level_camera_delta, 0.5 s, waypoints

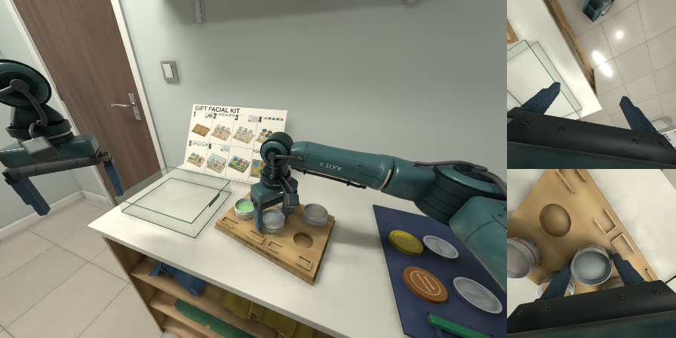R 52 357 352, 0 100 1, -87 1 -50, 76. L -346 227 283, 0 100 0, -87 0 -49, 110. Base. Camera 401, 0 49 87, 100 0 0

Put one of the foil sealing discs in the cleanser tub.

R516460497500500501460 L501500500 B500500500
